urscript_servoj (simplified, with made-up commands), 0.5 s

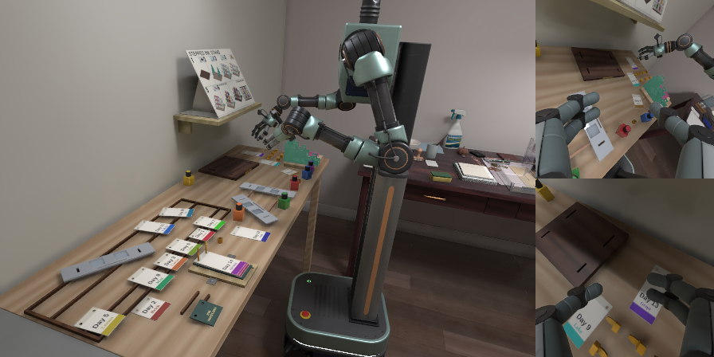R joints -8 41 95 61 -53 59, 507 -380 110, 54 31 -79, 46 -89 -3, 56, tips 0 -37 135, 12 36 136, -12 36 136. L joints -30 13 139 61 -72 66, 330 74 251, 36 -79 -50, -67 -59 45, 67, tips 0 43 142, 12 -41 143, -12 -41 143. Torso joints 833. Base. Camera 157 1341 615, 15 -91 -39, -98 -18 5
right: servoj([-0.1353, 0.7199, 1.6561, 1.0683, -0.9186, 1.0240])
right: rq_move(142)
right: set_thumb([0.000, -0.037, 0.135])
right: set_index([0.012, 0.036, 0.136])
right: set_middle([-0.012, 0.036, 0.136])
left: servoj([-0.5242, 0.2265, 2.4294, 1.0584, -1.2490, 1.1532])
left: rq_move(120)
left: set_thumb([0.000, 0.043, 0.142])
left: set_index([0.012, -0.041, 0.143])
left: set_middle([-0.012, -0.041, 0.143])
set_torso([0.833])
set_base([0.000, 0.000, 0.0000])

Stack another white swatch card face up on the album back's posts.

right: servoj([-0.0189, 0.5923, 1.4822, 0.7153, -0.8912, 1.3861])
right: rq_move(141)
left: servoj([-0.5248, 0.2278, 2.4295, 1.0594, -1.2478, 1.1535])
set_base([0.000, 0.000, 0.0001])
